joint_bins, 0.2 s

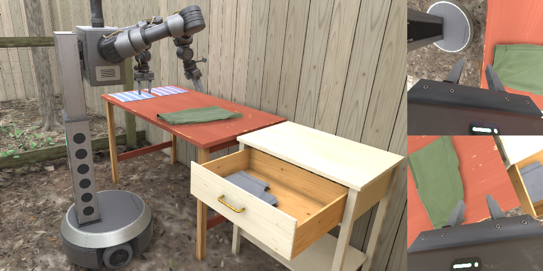R joints 118 35 -121 128 -65 -16 -1, 517 -243 1044, 42 0 -91, -1 -100 0, 50. L joints 105 -6 -104 135 -69 0 139, 291 27 981, 0 0 -100, 100 0 0, 50. Torso joints 777. Base. Camera -272 -1757 1422, 45 82 -36, 88 -47 3

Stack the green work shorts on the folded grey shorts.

121 117 129 125 126 135 165 129 122 134 123 124 129 121 121 129 128 128 128 128
